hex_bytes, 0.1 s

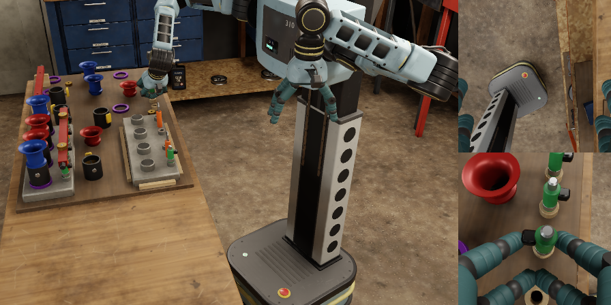R -269 784 1615, -27 78 57, 91 2 41, 23, tips 18 -16 131, 19 23 132, -19 6 127, -19 -5 127. L 165 531 989, 0 100 0, -100 0 -9, 112, tips 19 66 131, 19 -66 131, -19 -66 131, -19 66 131. Base. Camera 1702, 0 54 84, 100 -1 0

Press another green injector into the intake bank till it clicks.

7EE804822800800800ECF8007DC81880083381980083D8238007D0824800800800800800800000800800800800800800800800800800800800800800800
